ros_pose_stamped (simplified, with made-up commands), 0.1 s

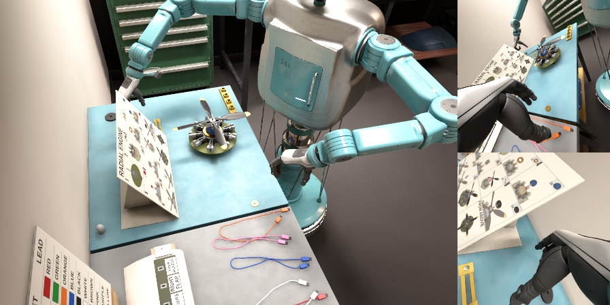R 561 -441 93, 0 0 -100, 100 7 0, 71, tips 16 -12 123, 15 104 124, 6 44 74. L 458 240 173, 0 0 -100, -26 97 0, 63, tips 15 -8 125, 22 -86 126, 4 -85 125. Base. Camera 1072 552 962, -51 -47 -72, -69 72 2
right_pose: {position: {x: 0.5610, y: -0.4408, z: 0.0928}, orientation: {x: -0.682, y: -0.732, z: 0.001, w: 0.001}}
right_gripper: {position: 0.0707}
right_thumb: {thumb_x: 0.0155, thumb_y: -0.0120, thumb_z: 0.1227}
right_index: {index_x: 0.0152, index_y: 0.1037, index_z: 0.1244}
right_middle: {middle_x: 0.0062, middle_y: 0.0438, middle_z: 0.0741}
left_pose: {position: {x: 0.4580, y: 0.2403, z: 0.1735}, orientation: {x: 0.132, y: -0.991, z: 0.001, w: 0.001}}
left_gripper: {position: 0.0627}
left_thumb: {thumb_x: 0.0152, thumb_y: -0.0078, thumb_z: 0.1245}
left_index: {index_x: 0.0216, index_y: -0.0856, index_z: 0.1255}
left_middle: {middle_x: 0.0039, middle_y: -0.0855, middle_z: 0.1251}
base: {forward: 0.0000, left: 0.0000, turn_left: 0.000}

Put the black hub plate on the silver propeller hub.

right_pose: {position: {x: 0.5667, y: -0.4666, z: 0.0875}, orientation: {x: -0.706, y: -0.708, z: 0.002, w: 0.001}}
right_gripper: {position: 0.0536}
right_thumb: {thumb_x: 0.0155, thumb_y: 0.0027, thumb_z: 0.1239}
right_index: {index_x: 0.0152, index_y: 0.0935, index_z: 0.1255}
right_middle: {middle_x: 0.0060, middle_y: 0.0437, middle_z: 0.0745}
left_pose: {position: {x: 0.4580, y: 0.2402, z: 0.1734}, orientation: {x: 0.132, y: -0.991, z: 0.000, w: 0.001}}
left_gripper: {position: 0.0631}
left_thumb: {thumb_x: 0.0153, thumb_y: -0.0071, thumb_z: 0.1245}
left_index: {index_x: 0.0215, index_y: -0.0858, index_z: 0.1255}
left_middle: {middle_x: 0.0040, middle_y: -0.0851, middle_z: 0.1251}
base: {forward: 0.0001, left: 0.0001, turn_left: 0.000}
